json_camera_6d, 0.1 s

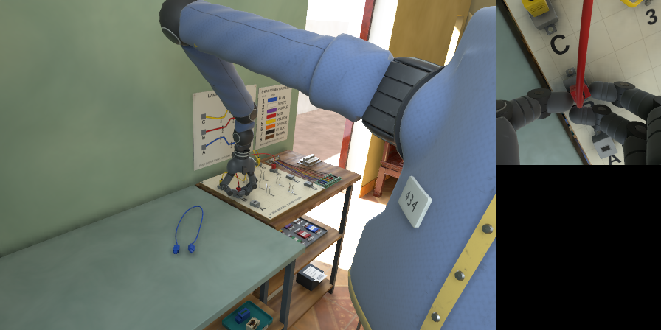R -36 118 1370, -7 86 50, 95 -10 31, 5, tips 0 -17 157, 15 20 159, -15 0 155. Base. Camera 684, 5 -92 -40
{"arm": {"position": [-0.036, 0.118, 1.370], "rotation": [-0.314, -0.499, 0.808, 0.947, -0.099, 0.307], "gripper": 0.005, "thumb": [0.000, -0.017, 0.157], "index": [0.015, 0.020, 0.159], "middle": [-0.015, 0.000, 0.155]}, "base": [0.000, 0.000, 0.000]}

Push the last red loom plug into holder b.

{"arm": {"position": [-0.022, 0.112, 1.349], "rotation": [-0.299, -0.574, 0.763, 0.944, -0.060, 0.324], "gripper": 0.027, "thumb": [0.000, -0.028, 0.159], "index": [0.015, 0.030, 0.160], "middle": [-0.015, 0.018, 0.158]}, "base": [0.000, 0.000, 0.000]}
